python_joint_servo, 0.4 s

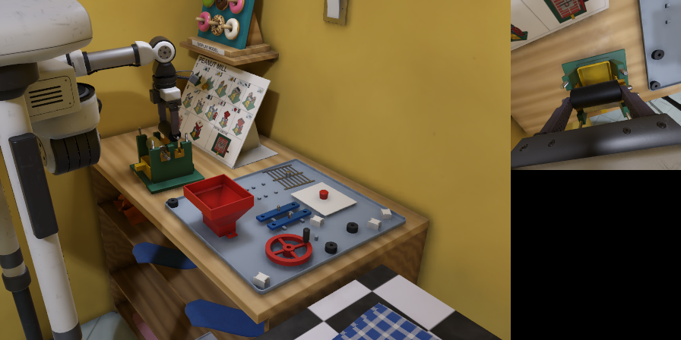R joints -88 97 83 108 82 94 -9, 639 263 163, 1 0 -100, -20 -98 0, 85. Torso joints 627. Base. Camera -77 -887 693, 61 65 -46, 73 -68 1
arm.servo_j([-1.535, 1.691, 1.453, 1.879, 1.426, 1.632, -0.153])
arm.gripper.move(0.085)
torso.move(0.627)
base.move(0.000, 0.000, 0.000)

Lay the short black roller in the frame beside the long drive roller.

arm.servo_j([-1.537, 1.682, 1.465, 1.887, 1.437, 1.623, -0.157])
arm.gripper.move(0.075)
